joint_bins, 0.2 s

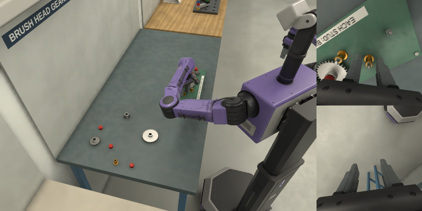R joints 136 105 62 115 -38 -141 62, 362 -491 181, 0 0 -100, -9 100 0, 50. L joints 67 41 107 96 -69 -115 95, 520 166 42, 0 0 -100, -8 100 0, 34. Torso joints 767. Base. Camera -385 858 1063, 62 -34 -71, -50 -87 -1

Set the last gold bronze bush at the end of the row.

128 128 128 128 128 128 128 136 131 129 128 129 132 126 130 92 128 128 128 128
